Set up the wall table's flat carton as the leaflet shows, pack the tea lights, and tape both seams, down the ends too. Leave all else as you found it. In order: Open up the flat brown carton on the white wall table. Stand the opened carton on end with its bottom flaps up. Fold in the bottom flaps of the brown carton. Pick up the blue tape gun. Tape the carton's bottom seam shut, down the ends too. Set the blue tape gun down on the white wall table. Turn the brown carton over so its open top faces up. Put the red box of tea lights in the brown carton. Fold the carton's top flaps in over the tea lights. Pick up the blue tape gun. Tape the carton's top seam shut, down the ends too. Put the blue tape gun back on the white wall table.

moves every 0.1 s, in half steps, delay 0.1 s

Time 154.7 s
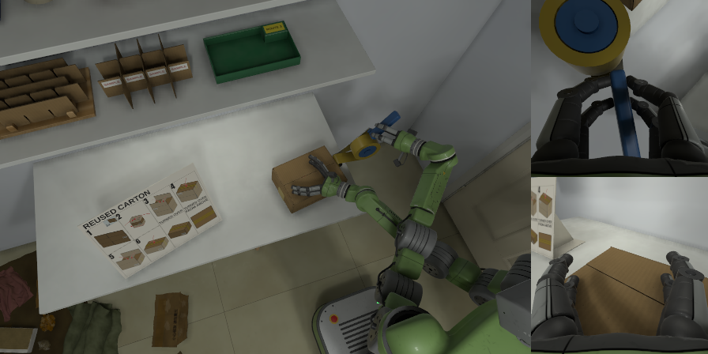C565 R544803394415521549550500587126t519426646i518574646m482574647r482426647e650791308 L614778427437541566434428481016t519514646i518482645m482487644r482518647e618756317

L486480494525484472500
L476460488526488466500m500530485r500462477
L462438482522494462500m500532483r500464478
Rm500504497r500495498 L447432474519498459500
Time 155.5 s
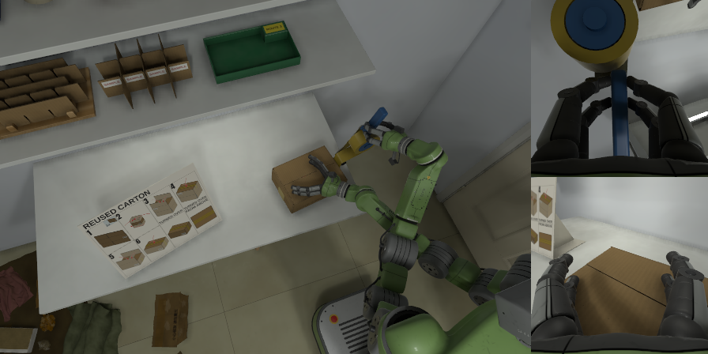C565 R544803394415521548550500587126t519426646i518574646m482574646r482426646e650791308 L599762420452548573412476458016t518514646i518483646m482484645r482515646e605765309

L406468454522500454500
L411484457519500459500
L419502463517500464500
L430512468515500471500
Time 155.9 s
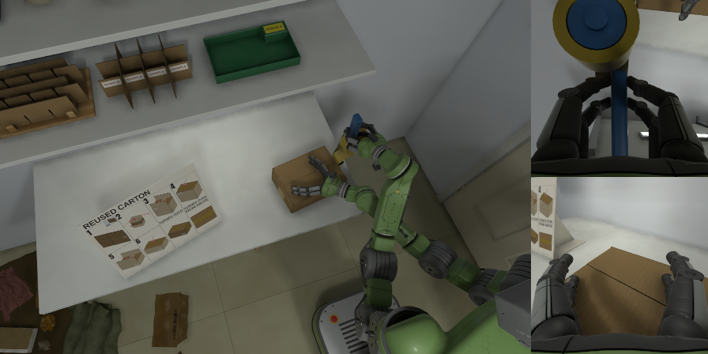C565 R544803394415521548550500587126t519426646i518574646m482575646r482427647e650791308 L581755411469549581410512458016t518514646i518483646m482484646r482515646e591772300

Rm500503499 L449512475511502480500
L468506484
L485500492
Rr500494498 L495500497
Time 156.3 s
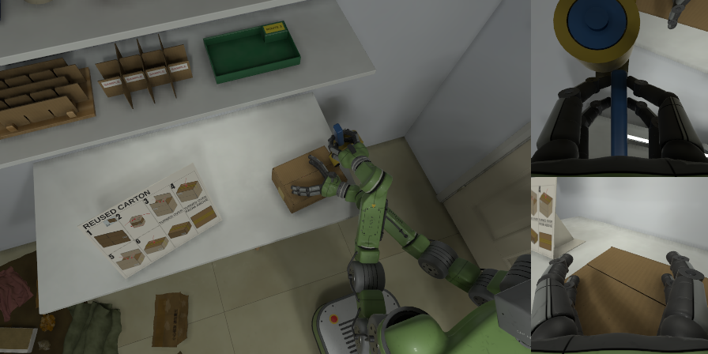C565 R544803394415521549550500587126t519426646i518574646m482575646r482427647e650791308 L570757406477547585412528461016t518514646i518483646m482484646r482515646e584777293

hold
Rm500503499 L500500500
hold
R501516496 L499500498498498501500
R498508494499500496500m500503499r500494497 L499502498494496502500
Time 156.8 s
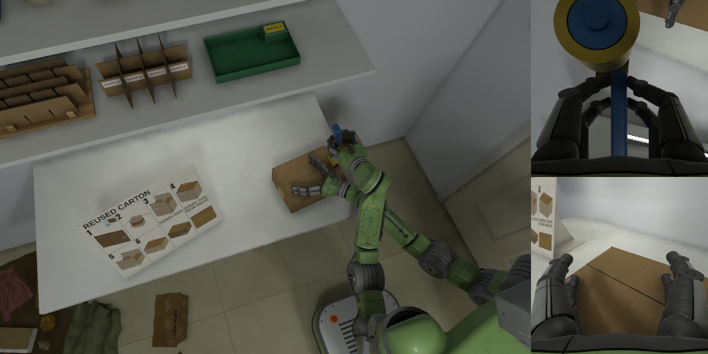C565 R544803394415521549550500587126t519426646i518574646m482574647r482426647e650791308 L569757406477547585412528461016t518514646i518483646m482484646r482515646e584777293

R502498487499508496500e502502487 L498502499493496504500
R511484472499518498500
R528478459502526501500 L498502494
R547480453506532507500m500499500r500500499e539504439 L498502492
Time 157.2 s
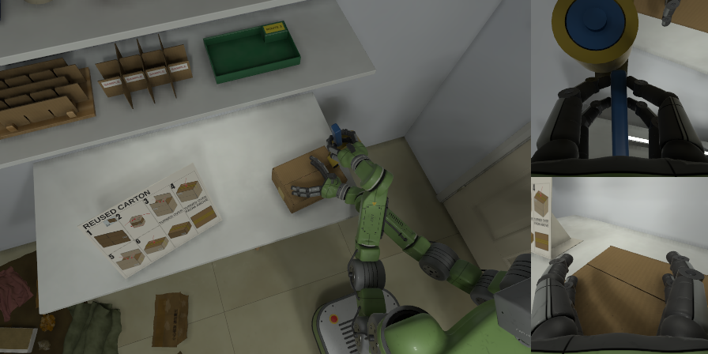C565 R545803393419523553555500584126t519426646i518574646m482577646r482423645e651791305 L569757406474549583413525458016t518514646i518483646m482484646r482515646e584776294

R562494455507534509500m500498500r500504501 L496502493499502498500
R572502469509534510500m500498501r500504502 L495504495
R573510485509530510500r500503502 L495504497
R553524497506520507500 L493504496500500500500
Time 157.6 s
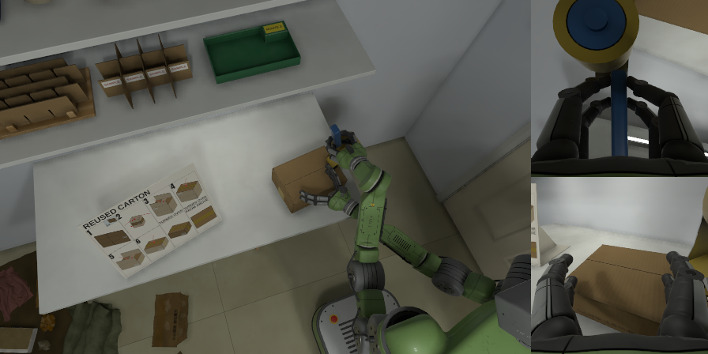C565 R556801385432517571572500569126t519426646i518574646m482575646r482424645e661794293 L568757405475549583413526459016t518514646i518483646m482484646r482515646e583776294

R530534502503512503500m500499500 L483504492501500498500
R511526503 L464506483503500495500
L445506474502502493500
Rr500503501 L435508471502502493500
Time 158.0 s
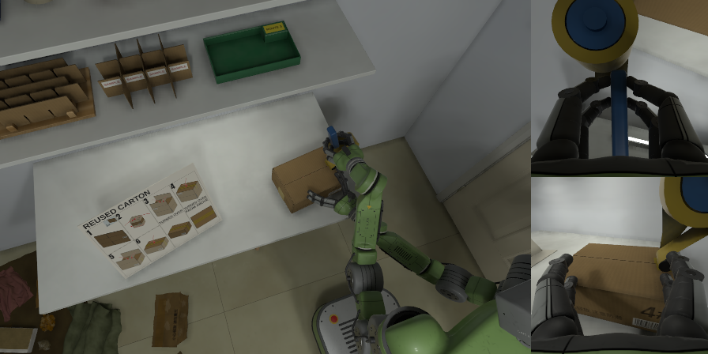C565 R564803385438511578578500562126t519426646i518574646m482572647r482424646e664799290 L565758403476549584413528459016t518514646i518483646m482484646r482515646e582777292

Rm500502499 L433508471502502493500
Rm500503499r500504501 L436508473504502493500
L436508473505500495500
Rr500504502 L437508470503500495500
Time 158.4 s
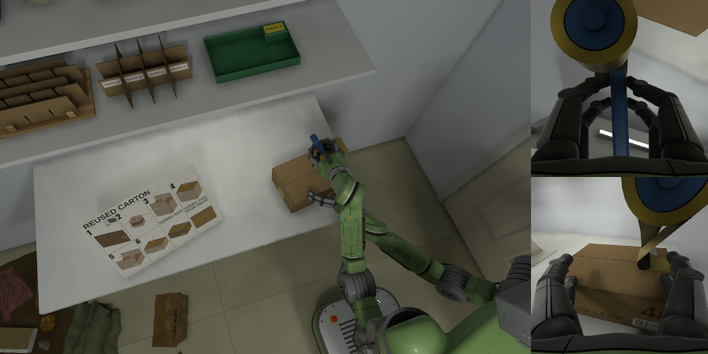C565 R563803385438511578578500563126t519426646i518574646m482573647r482424646e664799290 L552758397481548586415535461016t518514646i518482646m482484646r482515646e576779287

Rr500505502 L437508470503502495500
Rm500503499 L436508473503502495500
Rr500505502 L436508473503500495500
Rr500505502 L436508473503500497500
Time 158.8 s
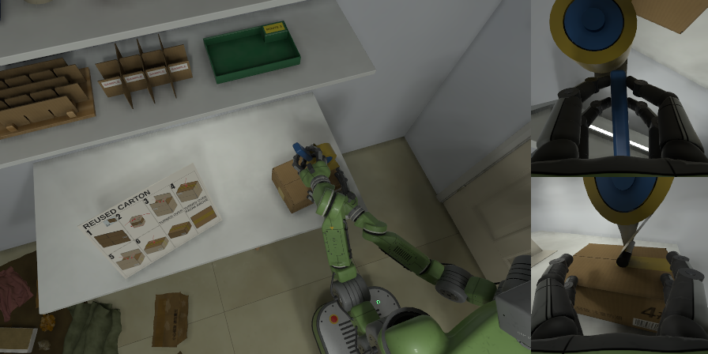C565 R563803385438511578578500563126t519426646i518574646m482573647r482425646e664799290 L539760391484546588417541464016t518514646i518482646m482484646r482516646e570781282

L436510473503502497500
Rr500506502 L436510473503502495500
L436512473501500496500
Rm500503498 L438510472501500498500
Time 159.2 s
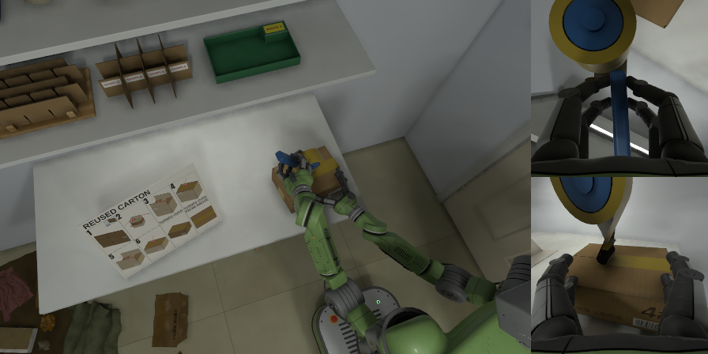C565 R563803385438511577578500563126t519426646i518574646m482574647r482425646e664799290 L527761386488544589418547466016t518514646i518482646m482484645r482516646e565782279

Rr500506502 L438510472501500498500t501477488
Rr500506503 L436510473503500497500
L436510473503500497500
L438510472501502498500
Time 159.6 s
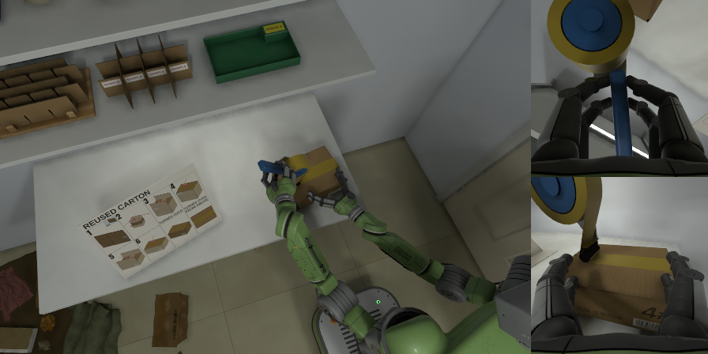C565 R563803385438511577578500563126t519426646i518574646m482574646r482425646e664799290 L512762379490541590421552468016t519514646i518482646m482485645r482516646e559782276

Rr500507503 L443510475501502498500
L464506483
Rm500503499
hold
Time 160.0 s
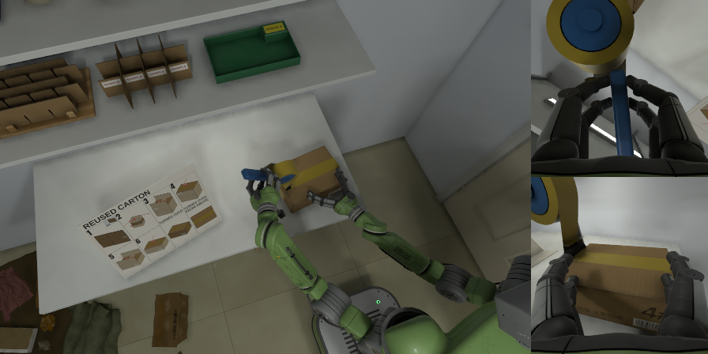C565 R563803385437511577578500563126t519426646i518574646m482574646r482426647e664799290 L503764375493540591423556470016t519514646i518482646m482485645r482517646e555781275

L501500502t499477488m500530484
Rr500507502
L498502499
L489506491501498502500
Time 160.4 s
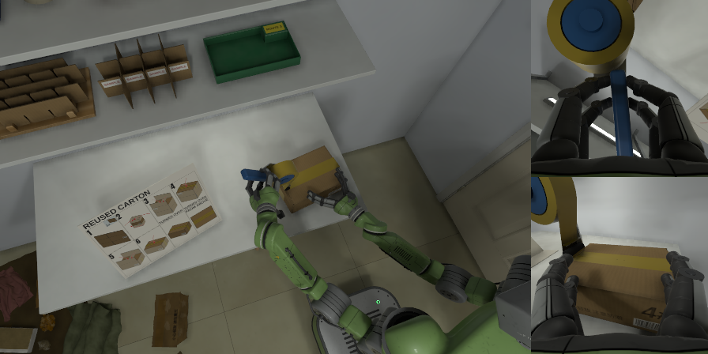C565 R563803385437511577578500563126t519426646i518574646m482574646r482426647e664799290 L503764374493540591423555469016t519514646i518482646m482485645r482517646e555781275

L474510482503496495500
L460516478505494476500
L452524476509492458500i500537480m500531484r500463477
L450520477516492454500m500535481r500467480
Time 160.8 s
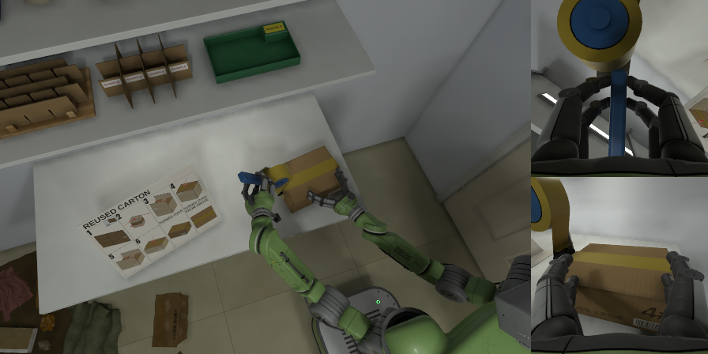C565 R563803385437511577578500563126t519426646i518574646m482574646r482426647e664799290 L498767371493539592428562468016t518515646i518483646m482482646r482514645e554782273

L452534476515492458500
Rm500502500 L456544477515496465500
L463550479512498469500
L471552485512500476500
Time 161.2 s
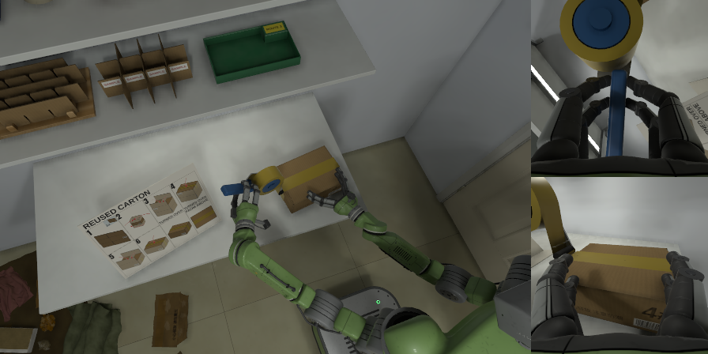C565 R563803385437511577578500563126t519426646i518574646m482575646r482426647e664799290 L488773367500531595451583473016t518514646i518483647m482482646r482514645e549783270

L481552491512500476500
L490544495509498474500
L497532497506496471500
L502516499504494470500i500536478r500468481
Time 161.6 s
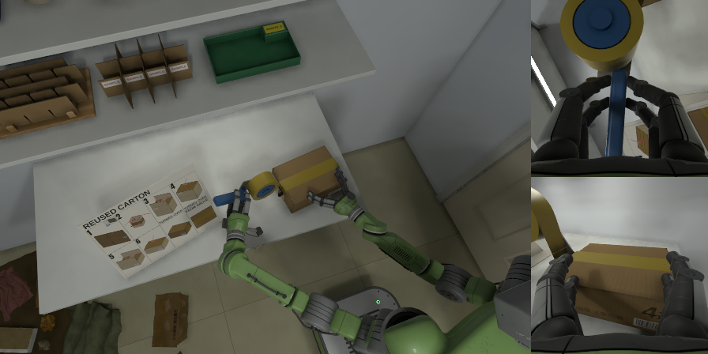C565 R563803384438511577578500563126t519426646i518574646m482575647r482426647e664799290 L483784364504524597466592479016t518514646i518483647m482482646r482514645e547786269

L504506501501492468500
Rm500501499 L507498502500496479500
L507500502t501476488r499470483
L502510501503500495500
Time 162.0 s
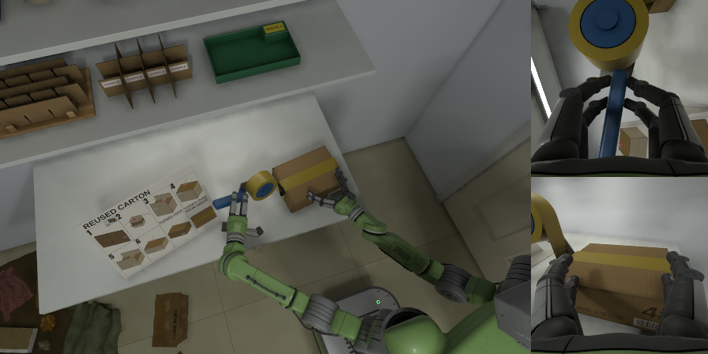C565 R563803384438511577578500563126t519426646i518574646m482575647r482427647e664799290 L483787364504522597483596479016t517515646i518483647m482481647r482512644e548787268

L500522500504500493500i499536478m499537480r499471484
L500528500504500493500
L502528499504500493500
Rr500506502 L502530499
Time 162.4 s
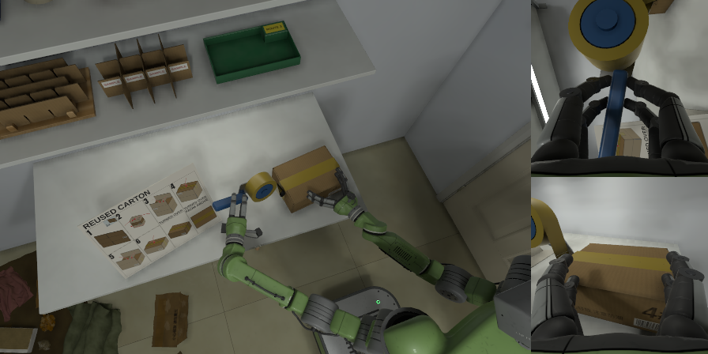C565 R563803385438511577578500563126t519426646i518574646m482575646r482426647e664799290 L482790364505521598485597480016t518515646i518483647m482481647r482512644e547788268

Rm500500499 L500530500505500495500i499536478m499537480r499471485
L500528500507500494500
L500530500506500492500
Rm500500501r500506502 L500528500504502493500i499537478m499537479r499471485
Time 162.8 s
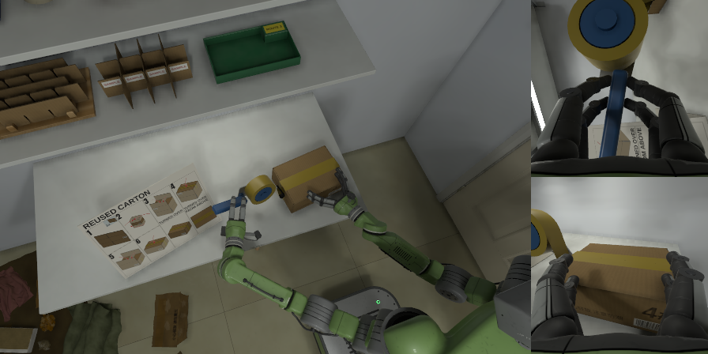C565 R563803385438511577578500563126t519426646i518574646m482574646r482426647e664799290 L481797363505519598488598482016t518515646i518483647m482481647r482513644e547789268

L502528499
L502514501503500495500
L498500499502500499500t501477489i499537477m499538478r499471485
L478480490502504516500
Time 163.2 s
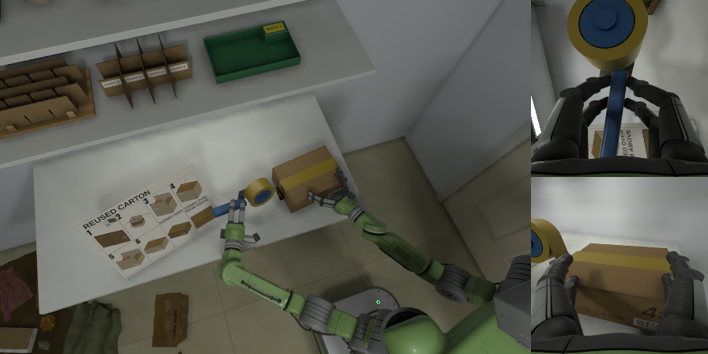C565 R563803385438511577578500563126t519426646i518574646m482575647r482426646e664799290 L480802363506518598490598483016t518515646i518483647m482481647r482513644e546790268

L454462478503506530500
L432440467499504532500
Rm500500499 L424428461495500524500
L420420461492500521500
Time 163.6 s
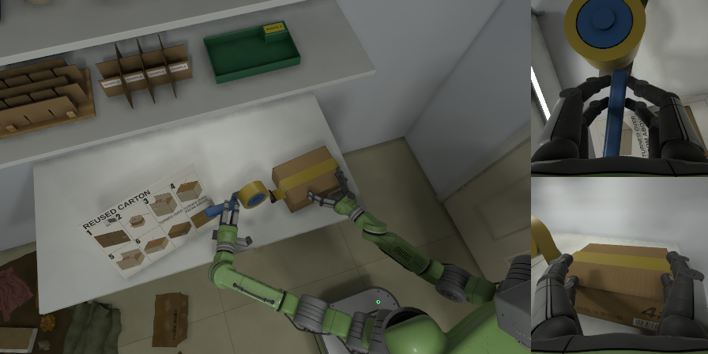C565 R563803385438511578578500562126t519426646i518574646m482574647r482426646e664799290 L472796359506519598473595483016t518515646i518483647m482482646r482513645e540787268

Rr500506503 L427426465490500517500
L456452477495500510500
L487482491
L502496499
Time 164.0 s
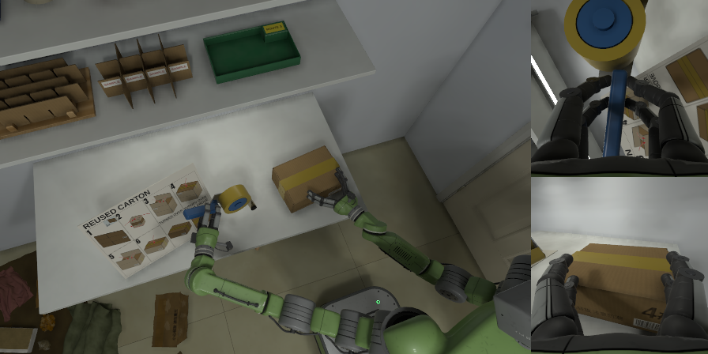C565 R563803385438511577578500563126t519426646i518574646m482574646r482426647e664799290 L458783352503525597461590478016t518515646i518483647m482482646r482514645e529777268

Li499537477m499537478r499470485
Rr500507502 Li499537477m499537478r499470485
R507512502e499502498 L502490499i499537477m499537478r499470485e501490498
R507500502e499490498 L502478499i499537477m499537478r499470484e501478498
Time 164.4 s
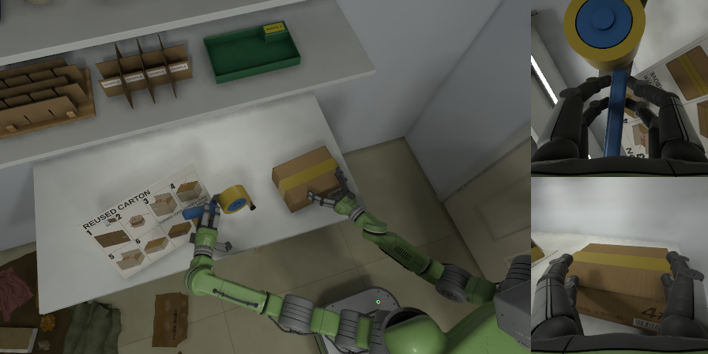C565 R563803385438511577578500563126t519426646i518574646m482574646r482426647e664799290 L458783352503525597461589478016t518515646i518483647m482482646r482514645e529777268

R507482502m500500501e499476498 L502462499i499537477m499537478r499470484e499468498
R506464500r500505502e498468501 L504452499i499537477m499537478r499470485e498466501
R506456498r500499500e498468501 L505454496i499537477m499537478r499470485e498466501
R503462497r500495498e498470501 L505460496i499537477m499537478r499470485e500466500
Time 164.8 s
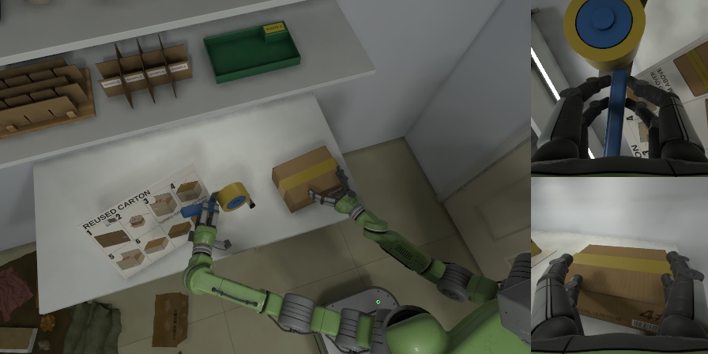C565 R564800385438513578578500562126t519426646i518574646m482574647r482432649e665795290 L457777353503525597461589478016t518515646i518483647m482482646r482514645e529772268

R503468497r500495498e497470503 L503468497i499537477m499537478r499470485e498468501
R502468499e497468503 L504466499i499537477m499537478r499470485e498470501
R502470499e499468502 L504468499i499537477m499537478r499470485e498470501
R502470499e499470502 L504466499i499537477m499537478r499470485e500468500
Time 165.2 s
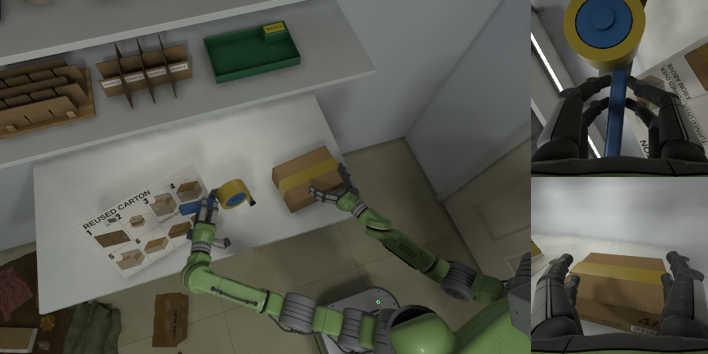C565 R564793385439513578579500562126t519426646i518574646m482574647r482427647e665789290 L458770352503525597461590478016t518515646i518484647m482482646r482514645e529766268

R504468499e498470501 L503468497i499537477m499537478r499470485e498468501
R504466499e498470501 L503462497t501477489i499537477m499537478r499470485e498466501
R504466499e498468501 L503464497i499537476m499537478r499470485e498468501
R503468497e498468501 L503464497i499537476m499537478r499471485e498468501
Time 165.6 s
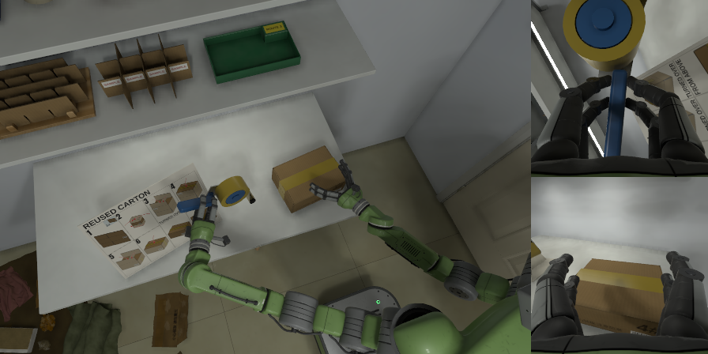C565 R564787385439513578579500562126t519426646i518574646m482574647r482427647e665783290 L458764352503525597461589478016t518515646i518484646m482482646r482514645e529759268

R503470497e498470501 L504468499i499537477m499537478r499470485e500468500
R504468499e498470501 L504464499i499537477m499537478r499470485e500466500
R504464499e499468502 L504464499i499537477m499537478r499470485e498468501
R504468499e498470501 L503466497i499537477m499537478r499470485e498468501
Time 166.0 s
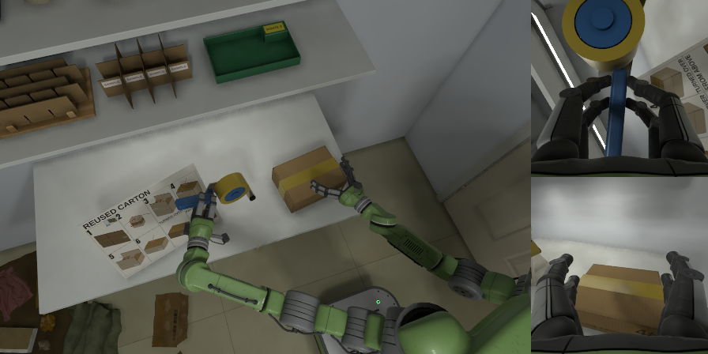C565 R564781385439513578579500562126t519426646i518574646m482574647r482427647e665776290 L458757352503525597461589478016t519515646i518484646m482483646r482514645e529753268

R503470497e498470501 L503466497i499537477m499537478r499470485e498470501
R501468498e497470503 L503466497i499537477m499537478r499470485e500470500
R501468498e499470502 L503466497i499537477m499537478r499470485e498468501
R504468499e499470502 L504466499i499537477m499537478r499470485e500468500
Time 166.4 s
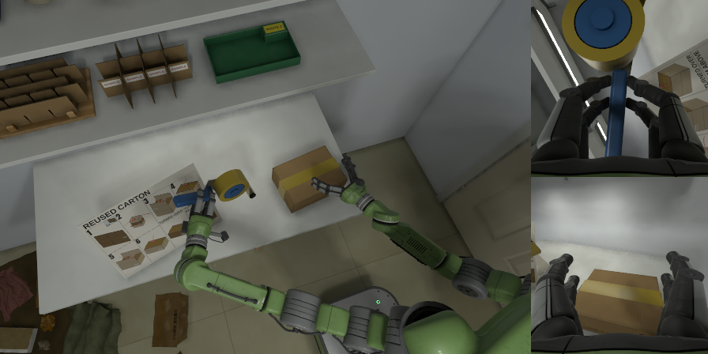C565 R564774385439513578579500562126t519426646i518574646m482574647r482427647e665770290 L458751352503525597461589478016t519515646i518484646m482483646r482514645e529747268

R504470499e500470500 L504468499i499537477m499537478r499470485e500470500
R504476499e498472501 L504472499i499537477m499537478r499470485e500472500
Re498480501 Li499537477m499537478r499470485e500478500
Li499537477m499537478r499470485
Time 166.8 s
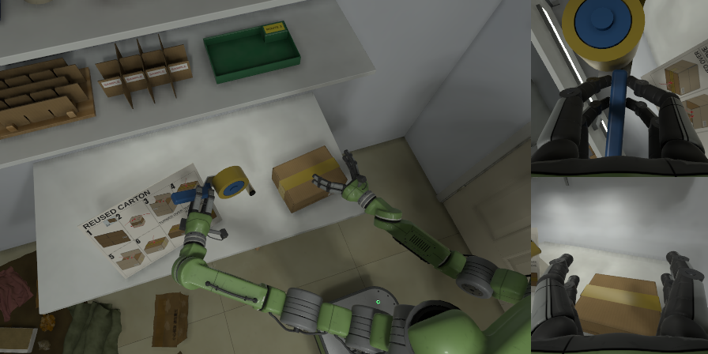C565 R564769385439513578579500562126t519426646i518574646m482574647r482427647e665764290 L458746352503525597461589478016t519515646i518484646m482483646r482514645e529741268

Li499537477m499537478r499470485
L503494497i499537477m499537478r499470485
Li499537477m499537478r499470485
R508496500 L505494495498500501500i499537476m499537477r499470485
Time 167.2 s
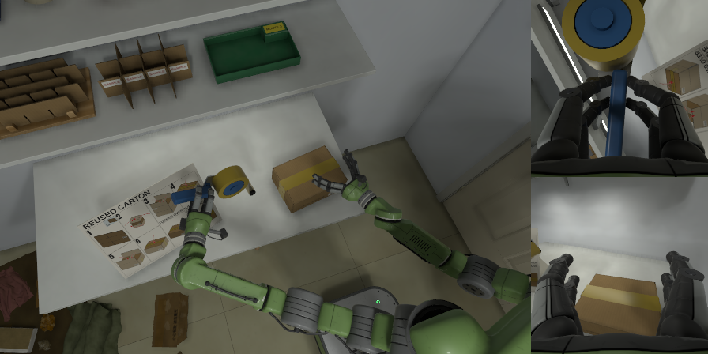C565 R564769385439513578579500562126t519426646i518574646m482574647r482427647e665763290 L457746352503525597461590478016t519515646i518484646m482483646r482514645e529739268

R527498515495502497500 L507492481478504517500i499537476m499537477r499470485
R549500532490504493500 L508492464456508534500i499537476m499537477r499470485
R562502543487504489500 L508488456443510541500i499537477m499536478r499470485
R564504542487504489500 L510492454441508540500i499536477m499536478r499469484
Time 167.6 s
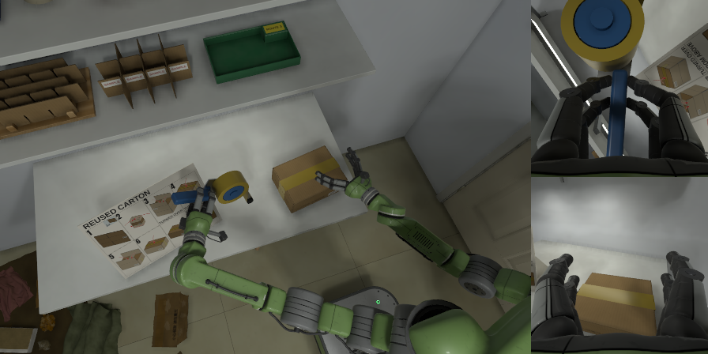C565 R568769389440517578579500561126t519426646i518574646m482574647r482427647e666761290 L458746349502540592450580466016t519515646i518484646m482483646r482515646e529737268

R562504543487502489500 L510490454439508540500i499536477m499536478r499470484
R562504541487500491500 L510492455437506541500i499536477m499536478r499469484
R563502538487496491500 L510490454434506540500i499536477m499536478r499469484
R562502534487494491500 L512490455436504537500i499536477m499536478r499469484
